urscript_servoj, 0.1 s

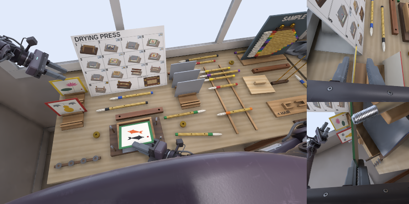R joints 23 54 -107 123 41 -3 -49, 279 22 885, 57 78 -24, -39 0 -92, 2. L joints 92 30 -142 35 -15 78 -125, 648 296 942, -5 -65 -76, -100 0 7, 35. Torso joints 762. Base. Head -12 59. Camera 122 -12 1457, 50 -10 -86, -20 -98 0
servoj([0.3973, 0.9347, -1.8700, 2.1443, 0.7204, -0.0473, -0.8599]) # right
rq_move(251) # right
servoj([1.5991, 0.5244, -2.4733, 0.6077, -0.2690, 1.3533, -2.1744]) # left
rq_move(175) # left
set_torso([0.762])
set_base([0.000, 0.000, 0.0000])
set_head([-0.2022, 1.0296])

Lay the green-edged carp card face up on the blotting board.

servoj([0.3976, 0.9360, -1.8701, 2.1472, 0.7195, -0.0497, -0.8606]) # right
rq_move(254) # right
servoj([1.5897, 0.5282, -2.4697, 0.5979, -0.2502, 1.3336, -2.1891]) # left
set_head([-0.1992, 1.0268])
